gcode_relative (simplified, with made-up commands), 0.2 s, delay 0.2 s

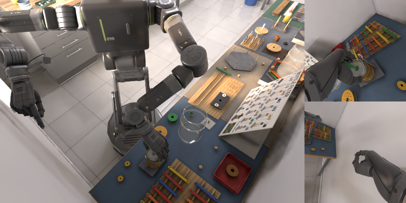R 439 -303 312, 17 4 -98, 96 21 17, 0, tips 32 78 95, 29 110 122, 6 40 64, -10 37 59, -22 37 54. L 549 115 112, 0 1 -100, -71 -71 0, 58, tips 15 -12 124, 21 -85 126, 4 -84 125, -13 -79 121, -28 -81 109. Base. Camera 865 92 893, -61 4 -79, 9 100 -2

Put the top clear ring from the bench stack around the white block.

T2 G91 G1 X-0.3 Y0.8 Z4.0 A0.0 B0.0 C0.0 S61.4
T2 M100 (thumb) -0.1 3.4 0.1
T2 M100 (index) 0.1 -2.0 0.0
T2 M100 (middle) -0.1 -1.1 0.1
T2 M100 (ring) 0.0 -2.7 0.0
T2 M100 (little) 0.0 -1.9 0.1
